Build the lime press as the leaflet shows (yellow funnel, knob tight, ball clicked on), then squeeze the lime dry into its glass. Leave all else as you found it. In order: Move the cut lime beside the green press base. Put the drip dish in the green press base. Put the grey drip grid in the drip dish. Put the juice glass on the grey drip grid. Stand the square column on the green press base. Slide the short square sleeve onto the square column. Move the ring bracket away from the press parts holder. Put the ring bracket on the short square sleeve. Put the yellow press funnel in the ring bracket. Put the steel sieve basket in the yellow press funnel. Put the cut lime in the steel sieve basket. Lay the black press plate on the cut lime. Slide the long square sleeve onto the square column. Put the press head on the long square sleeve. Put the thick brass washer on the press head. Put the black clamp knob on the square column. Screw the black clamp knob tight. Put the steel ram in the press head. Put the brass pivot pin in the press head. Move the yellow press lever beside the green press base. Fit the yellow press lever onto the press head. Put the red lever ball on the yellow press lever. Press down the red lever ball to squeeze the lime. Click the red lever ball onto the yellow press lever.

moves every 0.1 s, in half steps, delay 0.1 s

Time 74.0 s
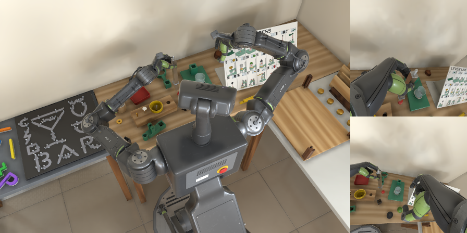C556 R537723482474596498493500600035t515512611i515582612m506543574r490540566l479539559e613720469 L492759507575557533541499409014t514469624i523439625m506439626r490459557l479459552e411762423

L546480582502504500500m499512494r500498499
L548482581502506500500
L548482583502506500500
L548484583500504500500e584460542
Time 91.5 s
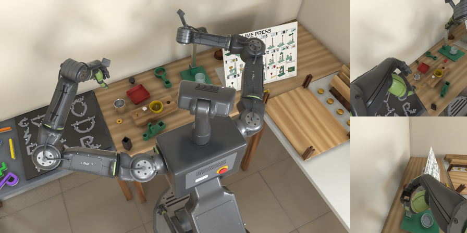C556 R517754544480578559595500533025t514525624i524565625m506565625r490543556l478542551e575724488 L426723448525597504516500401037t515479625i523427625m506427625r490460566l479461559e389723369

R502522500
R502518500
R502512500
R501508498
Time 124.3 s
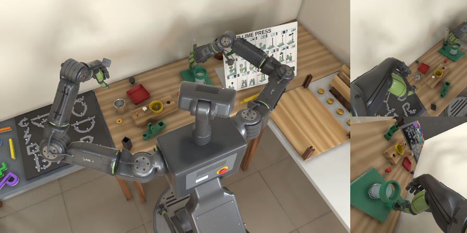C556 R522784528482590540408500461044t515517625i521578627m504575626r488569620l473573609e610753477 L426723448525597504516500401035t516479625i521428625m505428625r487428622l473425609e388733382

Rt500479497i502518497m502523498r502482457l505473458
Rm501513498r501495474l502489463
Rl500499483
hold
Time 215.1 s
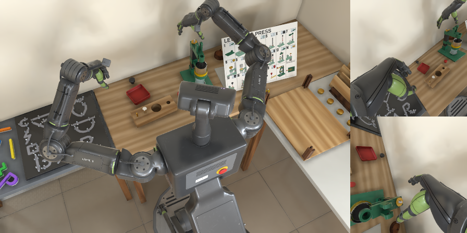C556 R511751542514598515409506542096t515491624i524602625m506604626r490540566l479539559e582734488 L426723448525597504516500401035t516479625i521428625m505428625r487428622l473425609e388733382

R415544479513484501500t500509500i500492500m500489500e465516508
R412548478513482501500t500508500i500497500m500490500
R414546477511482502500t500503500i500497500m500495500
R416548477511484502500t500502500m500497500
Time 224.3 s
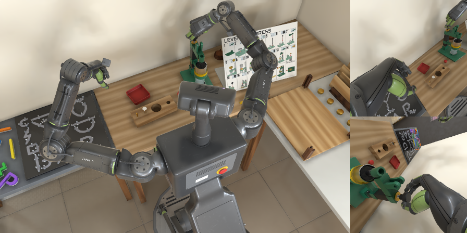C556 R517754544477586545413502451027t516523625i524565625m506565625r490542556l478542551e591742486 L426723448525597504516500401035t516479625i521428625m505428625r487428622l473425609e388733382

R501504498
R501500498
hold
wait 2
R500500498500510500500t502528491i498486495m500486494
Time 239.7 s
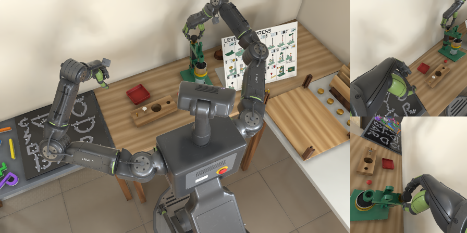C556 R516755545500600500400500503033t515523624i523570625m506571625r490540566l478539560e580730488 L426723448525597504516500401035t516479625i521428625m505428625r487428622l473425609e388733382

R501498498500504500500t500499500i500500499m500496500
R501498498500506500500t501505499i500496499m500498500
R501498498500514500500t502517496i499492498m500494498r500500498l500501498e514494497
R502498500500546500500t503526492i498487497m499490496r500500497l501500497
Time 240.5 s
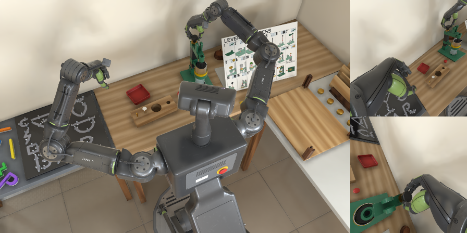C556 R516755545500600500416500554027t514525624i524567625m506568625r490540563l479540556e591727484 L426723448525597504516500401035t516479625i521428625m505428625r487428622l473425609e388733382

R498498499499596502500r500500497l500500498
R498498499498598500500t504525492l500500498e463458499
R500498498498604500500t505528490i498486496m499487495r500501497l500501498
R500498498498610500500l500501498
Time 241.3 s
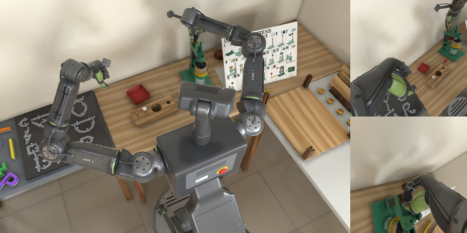C556 R517755545499600501552500585026t514526624i525566625m506568625r490541557l478542551e570713484 L426723448525597504516500401035t516479625i521428625m505428625r487428622l473425609e388733382

R499498496498566500500
R499498496498526500500
hold
Rt504525492i497488496m500488496r500501499
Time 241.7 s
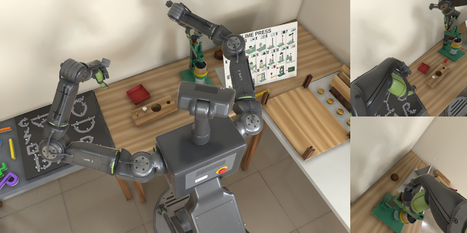C556 R516755545500600501587500549026t514526624i525566625m506568625r490542556l478542550e554715484 L426723448525597504516500401035t516479625i521428625m505428625r487428622l473425609e388733382

Rt504519494i497490497m500491497
Rt503514497i498493498m500493498r500501500
R501498498500498500500t501504499i500498499m500498499r500500501
R501498498500496500500t500499500i501501500m500501500
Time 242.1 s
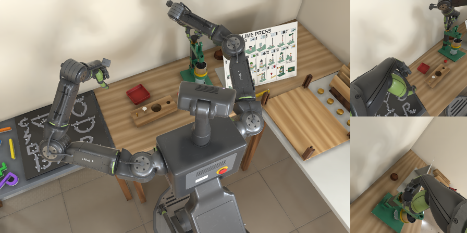C556 R516755545500600500587500549027t515526624i524566625m506568625r490543556l478542550e554715484 L426723448525597504516500401035t516479625i521428625m505428625r487428622l473425609e388733382

R501498498498496500500t500497500i501503500m500503500r500499500
R501498498500486502500t500495500i501505500m500505500r500499500l500500501
R501496498500452502500t500492500i500509500m500510500r500499502l500500503e553484498
R504494499500420500500t500495500i499507500r500499506l500499503
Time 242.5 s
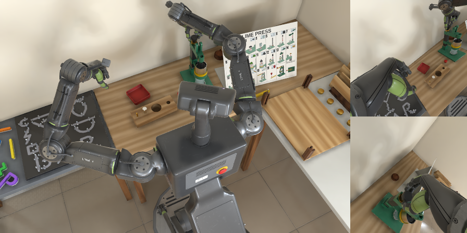C556 R516755545499600500584500554033t515522624i525570625m506571625r490542556l478542551e556715484 L426723448525597504516500401035t516479625i521428625m505428625r487428622l473425609e388733382

R505492497502406500500i499503500m501502500r500499506l500498504
R505492497502404500500r500499503
R504494499502404500500r500500502l501498505e589516493
R502496500500404500500r500500502
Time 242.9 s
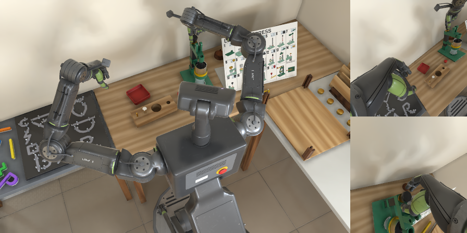C556 R516754545500600500532500595044t515517624i524576625m506577625r490540562l478540555e576714483 L426723448525597504516500401035t516479625i521428625m505428625r487428622l473425609e388733382

R501498498500404500500
R503500497502404501500r500500502l500500502e553536498
R504500499502402501500r500500502
R504500499500404500500
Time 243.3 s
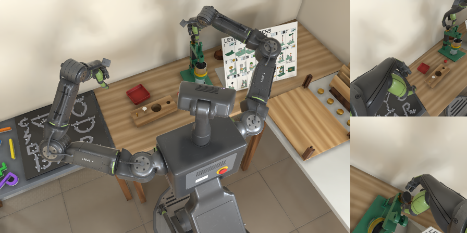C556 R516754545500600500460500592044t515517624i524576625m507576625r490540564l479539559e591720482 L426723448525597504516500401035t516479625i521428625m505428625r487428622l473425609e388733382

R502502500500406500500
R500502498502408500500l501500500
R500502498502406500500e447516521
R501502498502410500500
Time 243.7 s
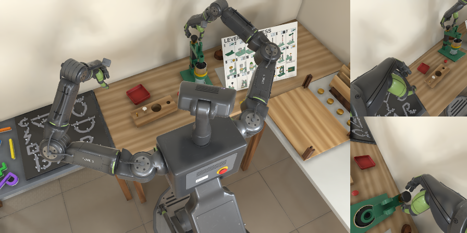C556 R516755545499600500410500543044t515517624i524576625m507576625r490540566l478539560e590728485 L426723448525597504516500401035t516479625i521428625m505428625r487428622l473425609e388733382

R499500496502442501500
hold
hold
hold
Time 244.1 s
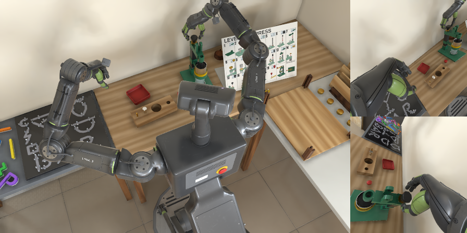C556 R516755545499600500400499501044t515517624i524576625m507576625r490540566l479539560e580729488 L426723448525597504516500401035t516479625i521428625m505428625r487428622l473425609e388733382

R504498499500500500500
R502498500
Rt500505500i500495500m500495500
R500498498500502500500
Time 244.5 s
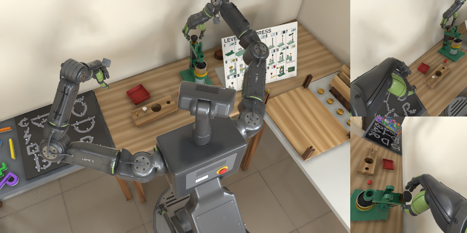C556 R516755545499600500400499501044t515517624i524576625m507576625r490540566l479539560e580729488 L426723448525597504516500401035t516479625i521428625m505428625r487428622l473425609e388733382

R501498498500504500500t500505500i500495500m500495500
R501498498502504500500t500504500i500495500m500495500
Rt500504500i500495500m500495500
R501498498500502500500t500499500i500495500m500495500
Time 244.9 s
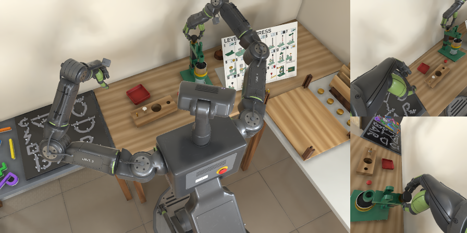C556 R516755545499600500400499503033t515522625i524570625m507570625r490540566l479539560e581729488 L426723448525597504516500401035t516479625i521428625m505428625r487428622l473425609e388733382

R501498498500504500500m500498500
R501498498500508500500t501512498i499495499m500496499r500500499l500500499
R502498500500530500500t503524494i498492497m499492497r500500497l500500497
R502498500498564500500t504532490i498488496m499488495
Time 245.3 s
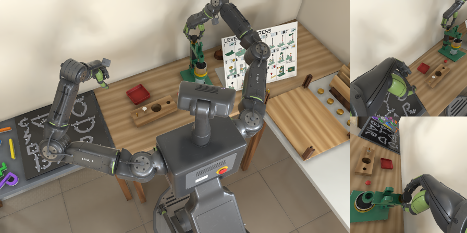C556 R516755545499600500400499507030t514522625i524566626m507567625r490540566l479539560e582729487 L426723448525597504516500401035t516479625i521428625m505428625r487428622l473425609e388733382

R501498498498588500500t503524493i498490497m499490496r500500497l501500497e558480476
R501496498498594500500t502519495i499491498m500492497r500500497l501501497
R500496498499594502500t502521494i499491497m500491496
R498498499499596502500t502520494r500500497l500500498
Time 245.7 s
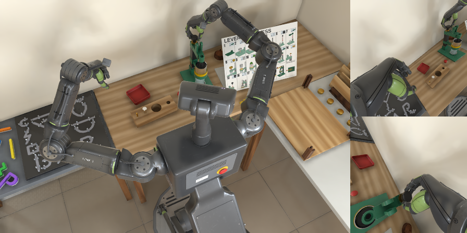C556 R517755545500600500420500560027t514525624i524566625m506567625r490540562l479539556e592726483 L426723448525597504516500401035t516479625i521428625m505428625r487428622l473425609e388733382

R498498499498596500500t503522493i498490497l500500498e476458493
R498498499498600500500t504525492i498489497m499489496r500501497l500500498
R500498498498608500500t505528491i498488496m499487495l500501498
R500498498498612500500t505527491r500501498
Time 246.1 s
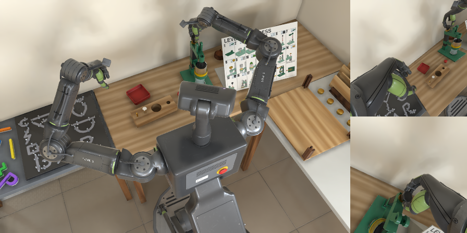C556 R516756545499600500481500598027t513525624i524566625m506567625r490540559l479540553e588718482 L426723448525597504516500401035t516479625i521428625m505428625r487428622l473425609e388733382

R500498500498612500500i498487496r500501498l500501499e395472506
R500498498496612501500l500501499
R500498498496610501500
R499498496498588499500r499501499
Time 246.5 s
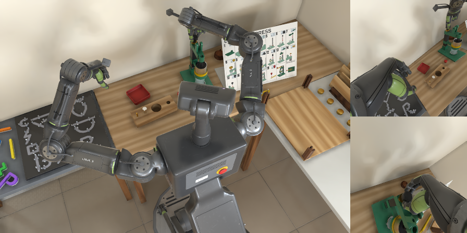C556 R516756545499600501561500579026t513525624i524565625m506567624r490542556l478541551e567713483 L426723448525597504516500401035t516479625i521428625m505428625r487428622l473425609e388733382

R499498496498544499500
R501498496
R503498495499502502500
Rt505521494i498491498m500491497r500501500
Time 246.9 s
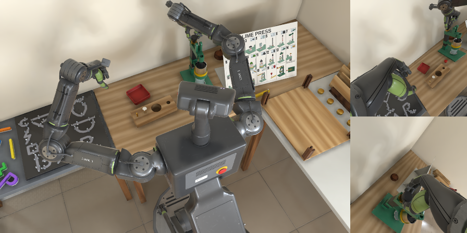C556 R516755545500600501587500549026t513525624i524565625m506567624r490543556l478541551e554715484 L426723448525597504516500401035t516479625i521428625m505428625r487428622l473425609e388733382

Rt505519495i499492498
Rt502511498i499495499m500495499
R500498498498498500500t499501500i500499500m500499500r500499500
R500498498498496500500t499498500i500501500m500502500
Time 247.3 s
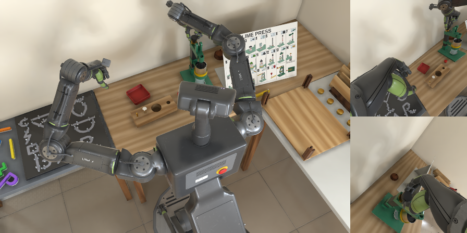C556 R516755545499600501587500549027t515525624i524566625m506567625r490543556l478541551e554715484 L426723448525597504516500401035t516479625i521428625m505428625r487428622l473425609e388733382

R501498498500494500500t499497500i500503500m500504500
R501498498500478500500t500493500i500508500m500508500r500499502l500499501
R502496500500442500500i500509500m500508500r500499504l500499503e563484497
R504492499502414501500t501496500i500506500m500504500
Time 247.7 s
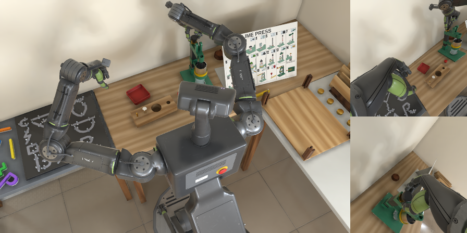C556 R516755545500600500582500557036t514521625i524570625m506572625r490542556l478541551e557714484 L426723448525597504516500401035t516479625i521428625m505428625r487428622l473425609e388733382

R507492496502404501500t501500500i500502500r500499506l501499506
R505494497502402500500
R502494500500404500500r500499504e584516490
R502496500500404500500r500500502l500500502
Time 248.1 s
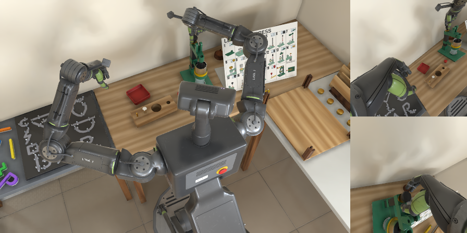C556 R516754545500600500527500596044t515518625i524576625m506576625r490540563l479540557e578714483 L426723448525597504516500401035t516479625i521428625m505428625r487428622l473425609e388733381

R501498498502404500500r500500502
R503500497502404500500
R504500499500406500500
R504500499500408500500e508532508
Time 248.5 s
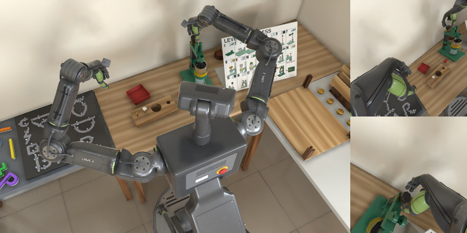C556 R516754545500600500455500590043t515518625i524576625m506576625r490540565l478540559e591721482 L426723448525597504516500401035t516479625i521428625m505428625r487428622l473425609e388733382

R502502500502408501500
R501502498502406501500
R501504498502406500500
R500502498502416500500
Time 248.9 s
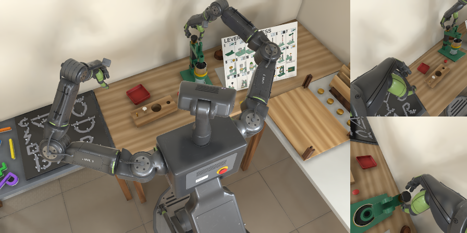C556 R516755545499600500408499540043t515518625i524576625m506576625r490540566l478540559e589728485 L426723448525597504516500401035t516479625i521428625m505428625r487428622l473425609e388733382

R499500496502452500500
R501498496502484500500
hold
hold
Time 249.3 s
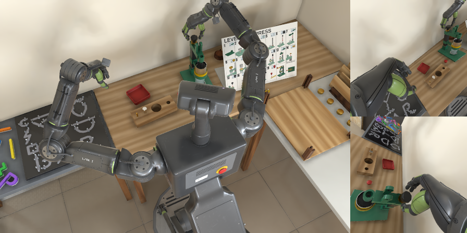C556 R516755545499600500400499501043t515518625i524576625m506576625r490540566l478540559e580730488 L426723448525597504516500401035t516479625i521428625m505428625r487428622l473425609e388733381

hold
hold
R500498500
hold
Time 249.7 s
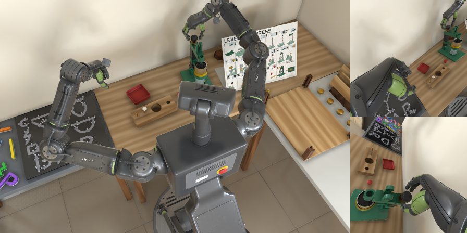C556 R516755545499600500400499501043t515518625i524576625m506576625r490540566l478540559e580730488 L426723448525597504516500401035t516479625i521428625m505428625r487428622l473425609e388733381

hold
R501498498500502500500t500503500i500497500m501498500
R501498498500504500500t500505500i500495500m501496500
R502498500500504500500t500505500i500495500m500496500
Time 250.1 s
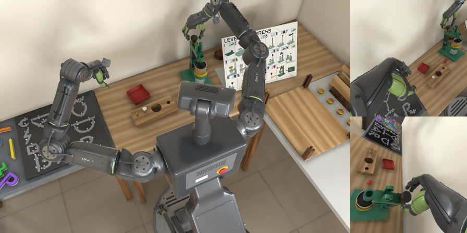C556 R516755545499600500400499502042t515518625i524576625m506576625r490540566l478540559e580730488 L426723448525597504516500401035t516479625i521428625m505428625r487428622l473425609e388733381

Rt500505500i500495500m500495500
R501498498500502500500t500505500i500495500m500496500
R501498496500504500500t500505500i500495500m500496500
R501498498500506500500t500500499i500499500m500496501
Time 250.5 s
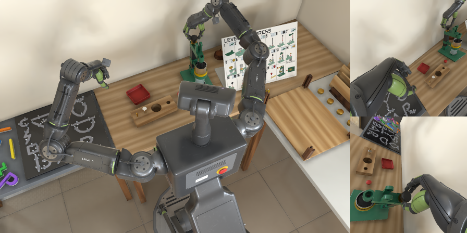C556 R516755545499600500400499504031t515524625i524569626m506570625r490540566l478540559e580730488 L426723448525597504516500401035t516479625i521428625m505428625r487428622l473425609e388733381

R501498498500514500500m500495500e512494497
R501498498500546500500t501508498i499495499m500498499
R501498498500580500500t502520496i499490498m500495497r500501498l501500498
R501498498499592502500t504529491i498486496m499491495r500500497e550476478
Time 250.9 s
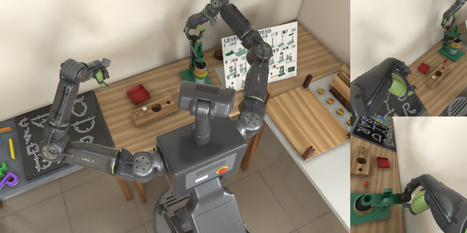C556 R516755545500600500402500521030t514523624i524568626m507567626r490540566l478540559e585729486 L426723448525597504516500401035t516479625i521428625m505428625r487428622l473425609e388733382

R500496498499594502500t505530490i498485495m499488495l501500497
R498496499499594502500i497484495r500500497
R498496499499596502500r500500497l500500498
R498498499498598500500l500500498e464458496
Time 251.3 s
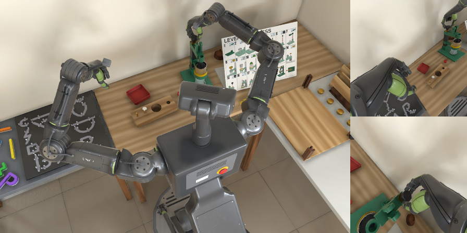C556 R517756545499600500439500579026t513526624i524567625m506567625r490540562l479540556e593723482 L426723448525597504516500401035t516479625i521428625m505428625r487428622l473425609e388733382

R498498500498604500500r500500497l500500498
R498498500498610500500
R498498500498614500500t506529490r500501497l500501498e399468507
R500498500498612499500
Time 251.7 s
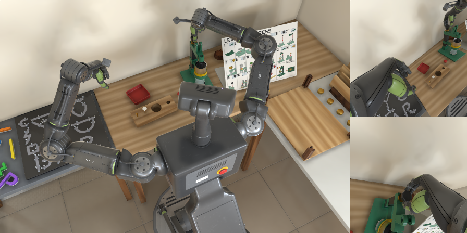C556 R516756545499600500512500599026t513526624i523567625m506567625r490540559l479540554e582715482 L426723448525597504516500401035t516479625i521428625m505428625r487428622l473425609e388733382

R500498498498610499500
R500498498498604500500r500501499l500501498
R500498498498568500500
R499498496498526500500
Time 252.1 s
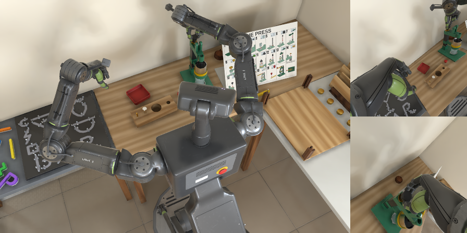C556 R516756546499600501581500559026t513526624i523567625m506567625r490541557l478541552e558714484 L426723448525597504516500401035t516479625i521428625m505428625r487428622l473425609e388733382

Rr499501499
hold
R501498498
Rt505521494i499489497m500492497
